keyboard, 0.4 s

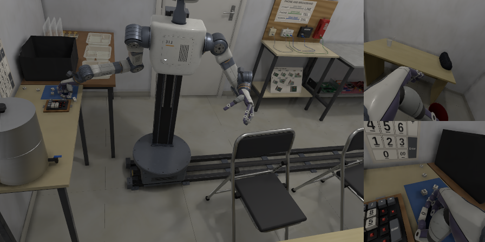R -605 950 1317, -24 88 -40, -86 0 51, 18, tips 17 23 107, 17 69 108, 6 44 66, -10 40 59, -21 40 53. L 339 680 950, -60 56 -57, -65 7 76, 96, tips 15 12 123, 21 -106 124, 4 -106 125, -13 -107 122, -28 -104 102. Base. Camera 955, 8 62 78, 99 -13 0

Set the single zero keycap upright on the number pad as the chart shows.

R> d3 r24 s9 e4 x15 middle 0 1 -3 ring 0 1 -1 little 0 1 -1
